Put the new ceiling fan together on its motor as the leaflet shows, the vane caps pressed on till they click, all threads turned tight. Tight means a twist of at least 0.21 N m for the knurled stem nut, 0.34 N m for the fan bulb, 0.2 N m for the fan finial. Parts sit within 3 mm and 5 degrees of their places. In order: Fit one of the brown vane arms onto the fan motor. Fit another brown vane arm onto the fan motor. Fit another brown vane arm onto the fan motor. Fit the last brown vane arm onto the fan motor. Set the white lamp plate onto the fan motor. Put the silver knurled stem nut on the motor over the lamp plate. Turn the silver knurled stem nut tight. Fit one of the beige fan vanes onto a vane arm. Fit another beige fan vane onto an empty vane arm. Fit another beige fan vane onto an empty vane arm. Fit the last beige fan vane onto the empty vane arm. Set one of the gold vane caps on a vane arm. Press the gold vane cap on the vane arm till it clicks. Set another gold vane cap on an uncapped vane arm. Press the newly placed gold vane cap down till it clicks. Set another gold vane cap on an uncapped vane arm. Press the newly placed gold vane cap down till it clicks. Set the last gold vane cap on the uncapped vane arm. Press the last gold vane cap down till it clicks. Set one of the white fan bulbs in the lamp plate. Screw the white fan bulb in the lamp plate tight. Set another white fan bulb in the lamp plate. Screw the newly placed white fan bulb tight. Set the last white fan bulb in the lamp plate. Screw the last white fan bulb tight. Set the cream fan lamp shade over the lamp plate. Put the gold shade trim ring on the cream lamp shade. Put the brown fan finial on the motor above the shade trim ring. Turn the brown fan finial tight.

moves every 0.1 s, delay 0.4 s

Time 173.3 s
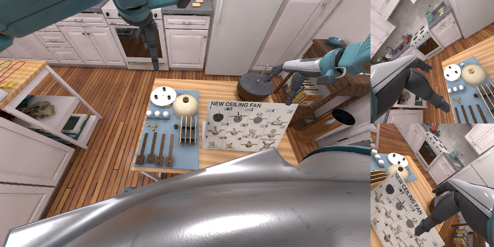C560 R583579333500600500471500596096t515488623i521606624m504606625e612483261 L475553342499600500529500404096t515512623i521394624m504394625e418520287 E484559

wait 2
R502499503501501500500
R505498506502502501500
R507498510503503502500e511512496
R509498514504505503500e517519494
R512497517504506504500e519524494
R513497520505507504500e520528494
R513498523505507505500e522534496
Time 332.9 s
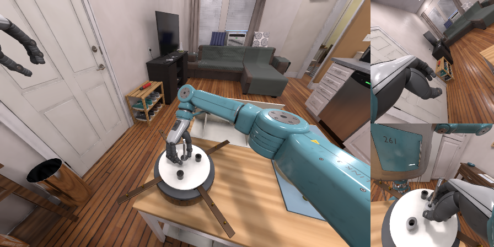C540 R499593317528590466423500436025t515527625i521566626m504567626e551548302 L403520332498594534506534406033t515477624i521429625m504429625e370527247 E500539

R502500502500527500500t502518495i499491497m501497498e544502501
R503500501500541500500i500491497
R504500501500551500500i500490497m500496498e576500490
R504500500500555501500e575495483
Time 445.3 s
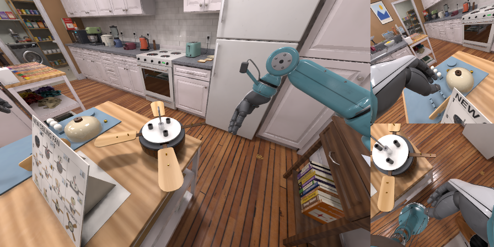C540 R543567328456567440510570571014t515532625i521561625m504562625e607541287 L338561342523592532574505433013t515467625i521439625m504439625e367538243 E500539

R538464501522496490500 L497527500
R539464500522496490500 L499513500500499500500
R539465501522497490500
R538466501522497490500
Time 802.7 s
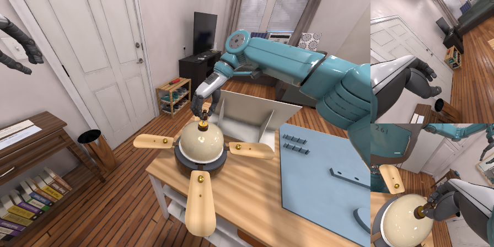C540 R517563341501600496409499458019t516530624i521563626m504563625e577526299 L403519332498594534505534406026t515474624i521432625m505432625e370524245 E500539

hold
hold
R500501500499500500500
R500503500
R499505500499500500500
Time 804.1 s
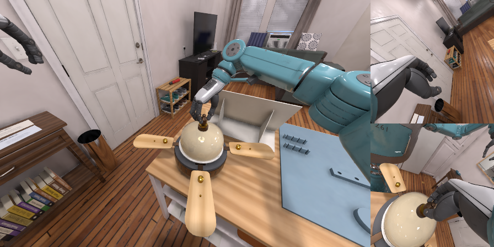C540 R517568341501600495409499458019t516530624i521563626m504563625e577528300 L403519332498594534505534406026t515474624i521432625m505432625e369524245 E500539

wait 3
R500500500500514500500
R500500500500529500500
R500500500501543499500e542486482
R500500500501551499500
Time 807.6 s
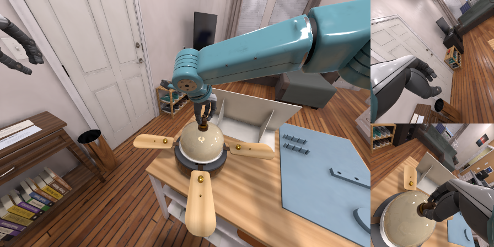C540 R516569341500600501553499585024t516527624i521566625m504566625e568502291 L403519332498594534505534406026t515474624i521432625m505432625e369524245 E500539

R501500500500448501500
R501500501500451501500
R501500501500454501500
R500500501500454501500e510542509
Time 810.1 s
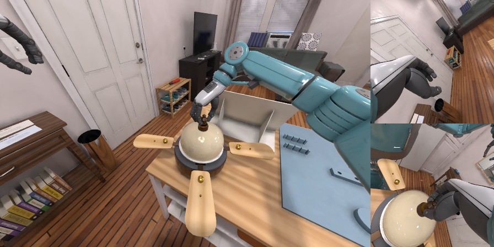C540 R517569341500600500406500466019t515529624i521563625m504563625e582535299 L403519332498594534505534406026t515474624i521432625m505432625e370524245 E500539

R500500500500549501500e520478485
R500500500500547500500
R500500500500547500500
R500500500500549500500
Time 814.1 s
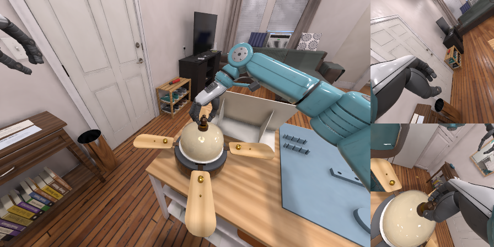C540 R517569341499600500407499462028t515526624i521568626m504568625e581538300 L403519332498594534505534406026t515474624i521432625m505432625e370524245 E500539

Rt500504500i500495500m500495500
hold
Rt500504500i500494500m500495500
Rt500504500i500499500
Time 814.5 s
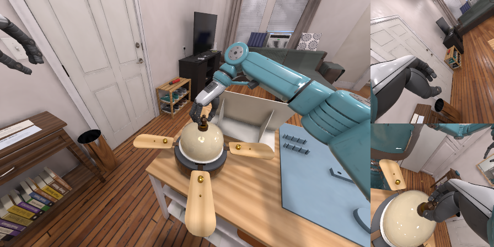C540 R517569341499600499409499458028t515526624i521568626m504568625e579538300 L403519332498594534505534406026t515474624i521432625m505432625e369524245 E500539

R500500501500501500500t500501500i500498499m500499499
Rt500505499i500495499m500498499
R501501500500507500500t501510497i500491497m500496498
R500501500500519499500t501512496i499490497m500495498
R500500500500533499500i499491497e532497489
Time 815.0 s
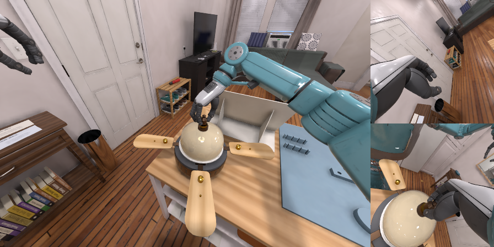C540 R517569341499600499409499458021t515529624i521564626m504564626e579537300 L403519332498594534505534406026t515474624i521432625m505432625e370524245 E500539

R501500500500546500500t501512497i499491498m500495499
R501500500500552500500
R501500500500552500500e528482484
R500500500500550500500
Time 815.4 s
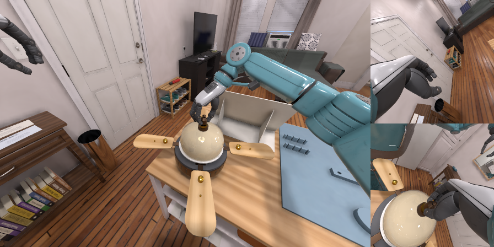C540 R517569341500600499403500476018t515530624i521563625m504563625e587537298 L403519332498594534505534406026t515474624i521432625m505432625e370524245 E500539

R500500500500549500500
R500501500500550500500
R500501500500552500500
R500501500500555500500
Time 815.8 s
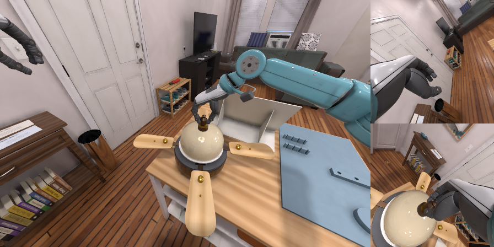C540 R517569341501600499412501547017t515531624i521563626m503563625e598531292 L403519332498594534505534406026t515474624i521432625m505432625e370524245 E500539

R500501501500556499500
R500501501500557499500
R501500500500557499500
R501500500500556499500e449490510
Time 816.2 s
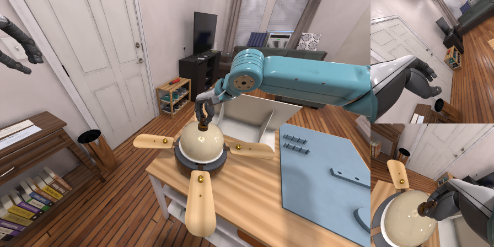C540 R517569341499600499467501594017t515531624i521563626m503563625e593523293 L403519332498594534505534406026t515474624i521432625m505432625e370524245 E500539

R500501500500549499500e452483502
R500500500500540499500e460480497
R500500500500525499500
hold
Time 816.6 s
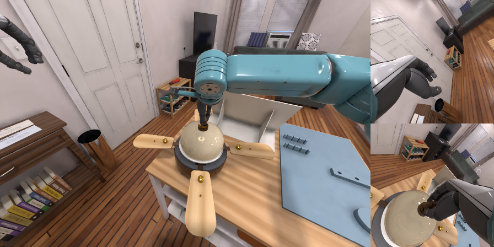C540 R517569341499600499547501588017t515531624i522563626m503563625e573519298 L403519332498594534505534406026t515474624i521432625m505432625e370524245 E500539

hold
hold
Rt501507498i499494498m501498499
R501500499500498501500t500501500i500499500m500499500e503495498
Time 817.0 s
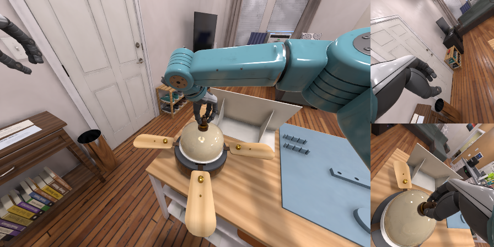C540 R517570342500600500583500555017t515531624i521563626m503563625e561515298 L403519332498594534505534406026t515474624i521432625m505432625e370524245 E500539

R500500499500486501500t500499500i500501500m500501500
R500500499500472500500t500499500i500502500m500502500
R500500499500458500500t499498500i500502500m500503500
R500500500500449500500t499498500i500502500m500503500
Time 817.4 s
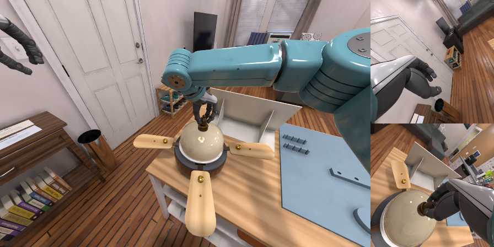C540 R517569342500600500583500556018t515530624i521563626m504563625e562514297 L403519332498594534505534406026t515474624i521432625m505432625e369524245 E500539

R501500500500445501500t499496500i500504500m500504500e551504489
R501500499500444501500t500498500
R501500499500444501500
R501500500500444500500
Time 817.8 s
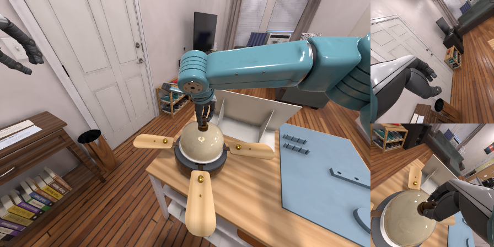C540 R517569341500600500540500592023t515528624i522566626m504566626e576513296 L403519332498594534505534406026t515474624i521432625m505432625e370524245 E500539

R501500501500448501500i500500499
R501500501500451501500i500499499e516520497
R501500501500453501500
R500499501501453500500e496530509
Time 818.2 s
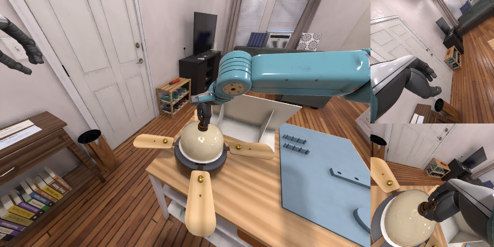C540 R517570341501600499460501592029t515526624i522569626m504569626e595519291 L403519332498594534505534406026t515474624i521432625m505432625e369524245 E500539

R500501501500452500500e484537515
R501502501500448500500
R501500500500447500500
R500500500501454500500
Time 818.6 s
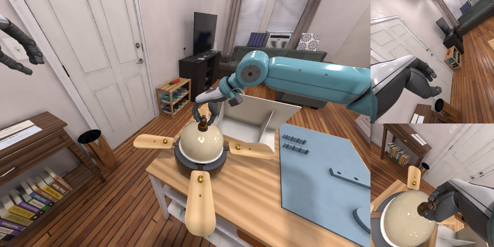C540 R517569341500600500410500544028t515526624i522568625m504569626e598530292 L403519332498594534505534406026t515474624i521432625m505432625e369524245 E500539

R499500500501466500500
R500501500500482500500
R500500500500494500500
hold
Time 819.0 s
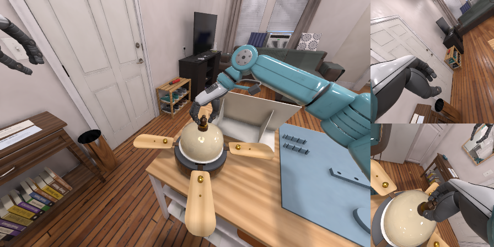C540 R517570341500600499402499481028t515526624i522568625m504569626e588538298 L403519332498594534505534406026t515474624i521432625m505432625e369524245 E500539

hold
Rt500504500i500497500m501495500
Rt500505500i500496500m501494500
Rt500505500
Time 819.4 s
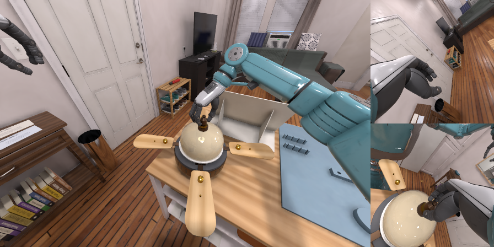C540 R517570341499600499409499458028t515526624i522568625m504569626e579538300 L403519332498594534505534406026t515474624i521432625m505432625e369524245 E500539

Rt500505500i500496500m500494500
Rt500502499i499499500m500498499
R500500500500503500500t501507498i499496499m500497498
R501500500500514499500t501512496i499493498m500497498
R501500500500527499500t501513496m500496498
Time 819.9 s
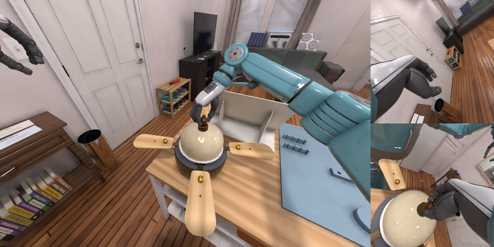C540 R517570341499600499409499459020t515529625i522565625m504564626e579538300 L403519332498594534505534406026t515474624i521432625m505432625e369524245 E500539

R500500500500541500500i500492498m500495499e538496486
R500500500500551500500t502512497
R500500500500553500500
R500500500500551501500
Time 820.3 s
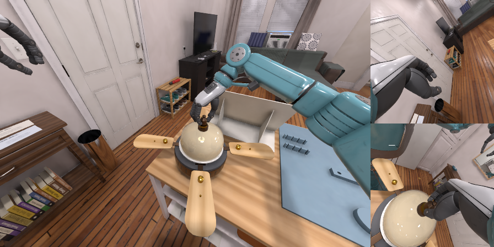C540 R517570341500600499403500478018t514531624i521565625m504563625e585538299 L403519332498594534505534406026t515474624i521432625m505432625e369524245 E500539

R500500499500549501500e512478490
R500500499500549500500
R499500500500550500500e487484504
R499500500500554500500
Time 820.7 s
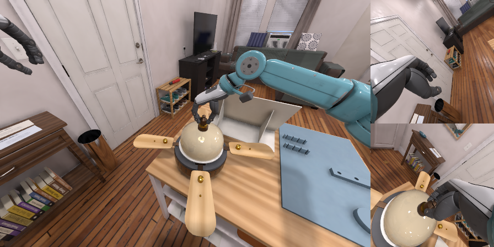C540 R517570341500600499413501549018t514531624i522564625m504562626e598533292 L403519332498594534505534406026t515474624i521432625m505432625e369524245 E500539

R499500500500556500500
R499500501499557499500
R500500501499557499500e452486513
R500500501500557499500e448486510
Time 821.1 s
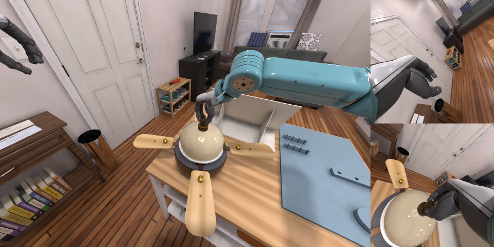C540 R517570341499600500469500595018t514531624i522565625m504563626e594525293 L403519332498594534505534406026t515474624i521432625m505432625e369524245 E500539

R500500501500553499500e449482504 Le500500500
R500500500500544499500e457479498
R500500500500531500500
R500500500500516500500e485496499
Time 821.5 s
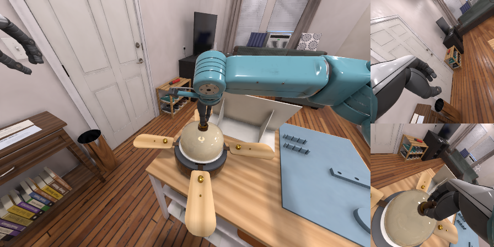C540 R517569341499600499549501587018t515531624i522564625m504562626e575519298 L403519332498594534505534406026t515474624i521432625m505432625e370524245 E500539

hold
hold
hold
Rt501507498i499496499m500498499
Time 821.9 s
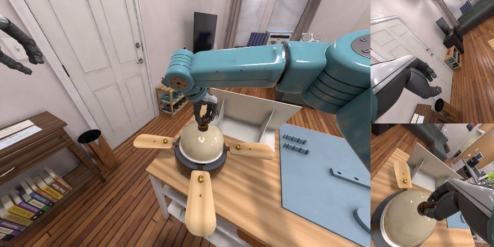C540 R517570341500600500583501555018t514531624i522564625m504562626e562515298 L403519332498594534505534406026t515474624i521432625m505432625e369524245 E500539

R500500500500497500500t500501500i500499500m500499500
R500500500500486500500t500499500i500501500m500501500
R500500500500472500500t500498500i500502500m500502500
R500500500500458501500t500498500i500502500m500503500
R500500500500449501500t500498500i500503500m500503500e547498491
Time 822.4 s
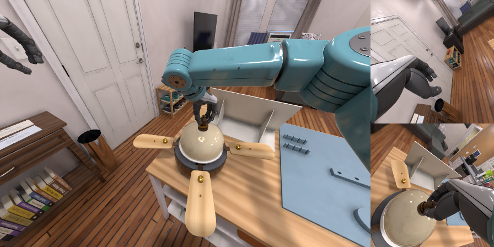C540 R517570341500600500583500555018t514530624i521564625m504562626e562514297 L403519332498594534505534406026t515474624i521432625m505432625e370524245 E500539

R501500499500445500500t500497500m500504500
R501500499500444500500t500497500i500501500m500503500
R501501499500444501500m500503500
R501500500500445501500t500499500e538519489
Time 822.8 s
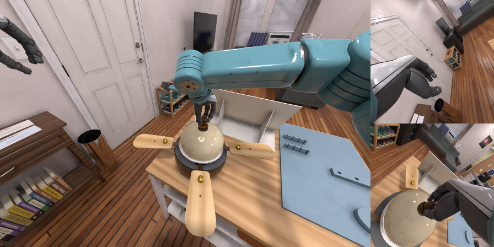C540 R517570341500600499549501587023t515528625i522567626m504565626e576513296 L403519332498594534505534406026t515474624i521432625m505432625e370524245 E500539

R501500500500448501500
R500499501500451501500
R501501501500453501500t501500500
R501500502500453500500e496531509
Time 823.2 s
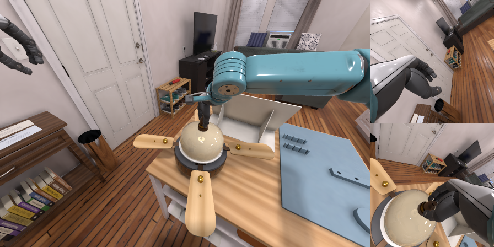C540 R517570341500600499479501598028t514525625i522568626m504568626e591518292 L403519332498594534505534406026t515474624i521432625m505432625e369524245 E500539

R501500501500452500500e484536515
R500501500500448500500
R500500500501447500500
R500500500501454500500
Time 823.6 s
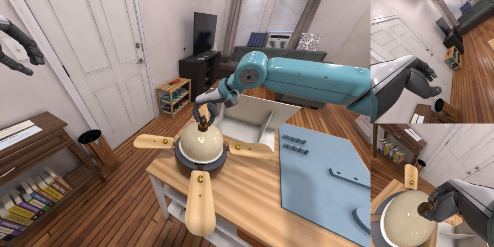C540 R517570341500600499415500552029t515525625i522568626m504569626e598531292 L403520332498594534505534406026t515474624i521432625m505432625e369525245 E500539

R499500500500465500500
R500501500500481500500
hold
hold
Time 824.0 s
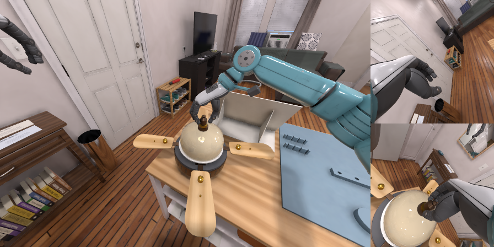C540 R517569341500600499402499481029t515525625i522568626m504569626e584538299 L403519332498594534505534406026t515474624i521432625m505432625e369524245 E500539

hold
Rt500505500i500495500m500495500
Rt500506500i500494500m500494500
Rm500494500
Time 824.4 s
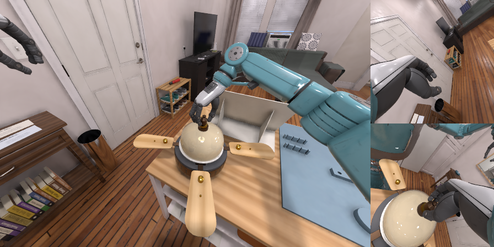C540 R517570341499600499409499458029t515525625i522568626m504569626e579538300 L403519332498594534505534406026t515474624i521432625m505432625e369524245 E500539

Rt500505500i499499500m500493500
Rt500501499i499497499m500498499
R500500500500503500500t500506498i499494498m500497498
R500500500500514500500t501511496i500491497m500496497
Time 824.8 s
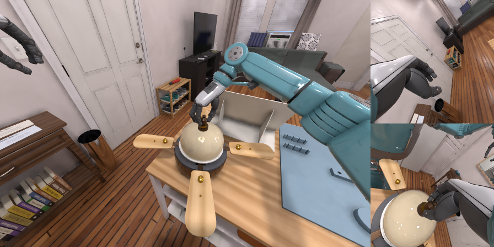C540 R517570341500600499409499458021t515529625i522565626m504565626e579538300 L403519332498594534505534406026t515474624i521432625m505432625e369524245 E500539

R500500500500528500500t501510497i500493498m500497498e529498491
R501500501500542500500
R500499501500551500500t501510498i499493499m501496499
R500499500500552500500t501511498i499492498
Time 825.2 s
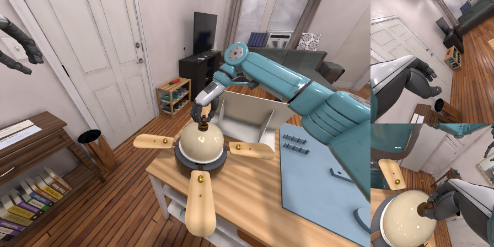C540 R517570341500600499407500462019t515529624i521563625m504563626e582538300 L403519332498594534505534406026t515474624i521432625m505432625e370524245 E500539

R500500500500551500500t501512497i499491497m501495498
R500500501500550500500e510477491
R501500501500549500500
R501500500500550500500e489484503
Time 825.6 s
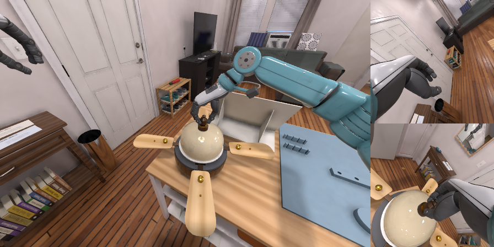C540 R517570341500600499403501524018t515530624i521563626m504563625e596535294 L403519332498594534505534406026t515474624i521432625m505432625e369524245 E500539

R500500501500554500500
R500500501501556499500
R500500501501557499500
R501500501500557500500e453488513
